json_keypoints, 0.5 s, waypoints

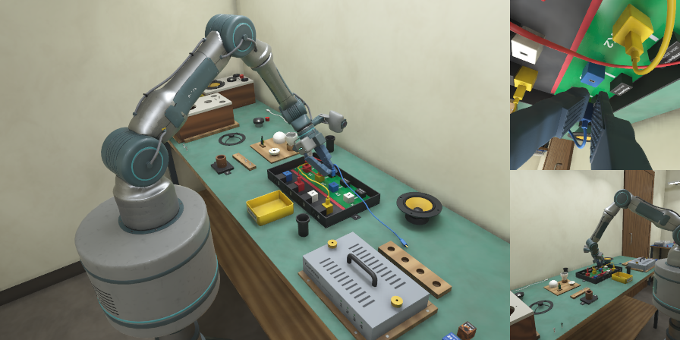R 613 -204 78, 0 -61 -79, 99 -11 8, 9. Base. Camera -367 -791 784, 62 60 -51, 65 -75 -10
{"arm": {"points": [613.2, -129.8, 173.0, 598.4, -202.0, 77.2, 627.1, -205.1, 79.4]}, "base": [0.0, 0.0, 0.000]}

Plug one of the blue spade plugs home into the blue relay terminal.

{"arm": {"points": [614.0, -129.3, 169.0, 603.8, -201.7, 73.3, 623.6, -203.8, 74.9]}, "base": [0.1, 0.1, 0.000]}
